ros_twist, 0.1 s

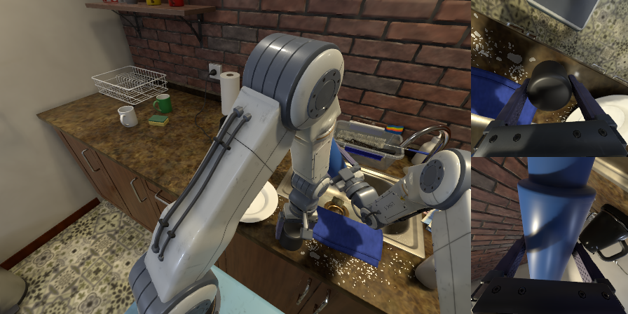R 872 70 167, 64 76 12, -59 59 -56, 73. L 600 70 29, 0 0 -100, -51 86 0, 73. Camera 233 45 621, 65 40 -65, 53 -85 0

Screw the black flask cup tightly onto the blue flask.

right_twist: {linear: {x: -0.051, y: 0.101, z: -0.091}, angular: {x: -1.03, y: -0.57, z: -0.07}}
right_gripper: {position: 0.063}
left_twist: {linear: {x: 0.002, y: -0.002, z: 0.112}, angular: {x: 0.02, y: -0.03, z: 0.36}}
left_gripper: {position: 0.063}
